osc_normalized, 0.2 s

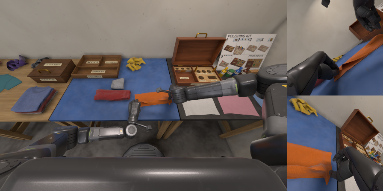R 462 -189 64, 11 -1 -99, 96 -27 11, 31, tips 15 23 124, 21 70 126, 4 70 125, -13 70 122, -27 72 109. L 423 35 22, 76 -8 -64, -64 7 -77, 0, tips 14 -40 125, 20 -49 125, 5 -49 126, -13 -47 121, -27 -49 110. Base. Head 0 54. Camera 66 -1 624, 58 0 -82, 0 -100 0

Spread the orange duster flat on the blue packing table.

[0.023, 0.010, 0.056, -0.024, 0.030, 0.112, 0.35, 0.000, 0.000, 0.000, 0.000, 0.000, 0.000, 0.000, 0.000, 0.000, 0.000, 0.000, 0.000, 0.000, 0.000, 0.000, 0.000, 0.000, 0.000, 0.000, 0.000, 0.000, 1.00, 0.000, 0.000, 0.000, 0.000, 0.000, 0.000, 0.000, 0.000, 0.000, 0.000, 0.000, 0.000, 0.000, 0.000, 0.000, 0.000, 0.000, 0.000, 0.000, 0.000]
